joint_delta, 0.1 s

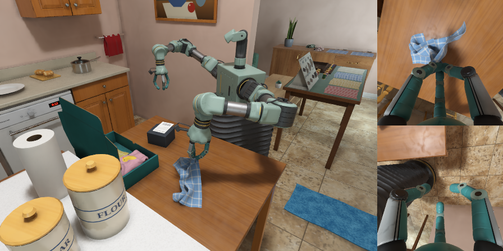R joints 133 60 -123 109 -92 99 -78, 428 -310 183, 0 18 -98, 0 -98 -18, 45, tips 0 -31 147, 26 16 147, -26 15 147. L joints 124 73 -113 97 -113 107 -97, 464 459 154, 16 -7 -98, 5 -100 8, 0, tips 0 9 145, 5 2 146, -8 -5 147. Torso joints 254. Base. Camera 701 1138 710, -26 -83 -50, -95 31 -1

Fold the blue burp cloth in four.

R499500500499500499500501t500500500i501500500m500500500 L468445514471528471506539t500473481i466515466m535521466 B498503519
